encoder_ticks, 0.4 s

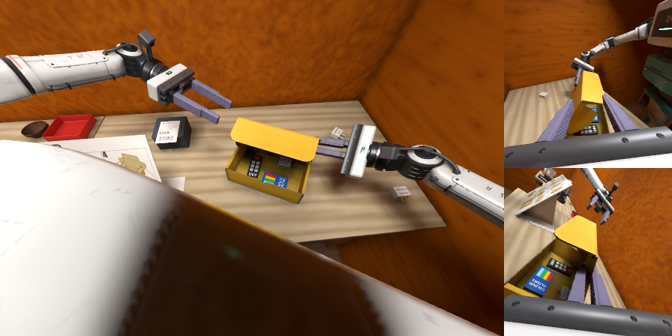R joints 66 42 -87 91 -30 33 -119, 494 28 966, 9 95 -29, 86 7 50, 10. L joints 83 76 -97 87 -16 74 -91, 440 257 1047, 3 -95 -31, -99 -8 14, 66. Torso joints 387. Base. Head 24 57. Camera 133 28 1343, 49 22 -84, 41 -91 0
2801,2521,1054,3081,1712,2424,694,10,2996,2915,945,3036,1863,2889,1012,66,387,0,0,2048,2323,2700

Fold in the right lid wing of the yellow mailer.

2725,2455,1133,2995,1676,2401,530,5,2970,2786,952,2946,1874,2860,1026,66,387,0,0,2048,2323,2700
